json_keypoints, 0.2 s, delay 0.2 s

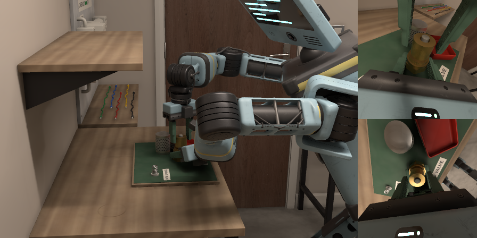R 521 31 939, 0 0 -100, -69 -72 0, 50. L 521 32 884, 68 -63 -38, -68 -73 0, 49. Base. Camera 248 1393 1423, 19 -94 -29, -98 -20 0
{"right": {"points": [521.4, 30.6, 1058.6, 545.4, 56.3, 938.6, 496.9, 5.7, 938.5]}, "left": {"points": [439.4, 107.5, 929.2, 497.2, 6.5, 884.0, 544.5, 57.1, 884.2]}, "base": [0.0, 0.0, 0.000]}

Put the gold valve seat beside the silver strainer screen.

{"right": {"points": [521.2, 31.1, 1058.5, 536.0, 33.4, 938.5, 506.2, 29.8, 938.5]}, "left": {"points": [439.3, 107.5, 929.3, 500.4, 10.1, 884.0, 541.0, 53.5, 884.3]}, "base": [0.0, -0.2, 0.000]}
